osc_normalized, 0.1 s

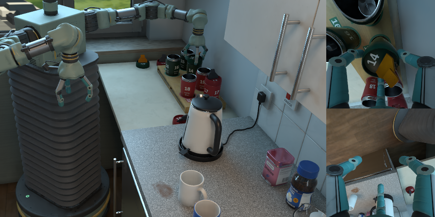R 436 -302 1125, 0 0 -100, 0 100 0, 96, tips 0 -57 147, 48 28 147, -48 28 147. L 485 590 998, 1 0 -100, 46 89 1, 78, tips 0 49 146, 42 -26 146, -37 -20 146. Base. Camera 1349 -1183 1827, -44 74 -51, 84 54 6

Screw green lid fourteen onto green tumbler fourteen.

[0.000, 0.000, 0.000, 0.000, 0.000, 0.000, -0.36, 0.000, 0.000, 0.000, 0.000, 0.000, 0.000, 0.000, 0.000, 0.000, -0.005, -0.005, -0.001, -0.012, -0.006, -0.322, 0.11, 0.000, 0.000, 0.000, 0.000, 0.000, 0.000, 0.000, 0.000, 0.000, 0.000, 0.000, 0.000]
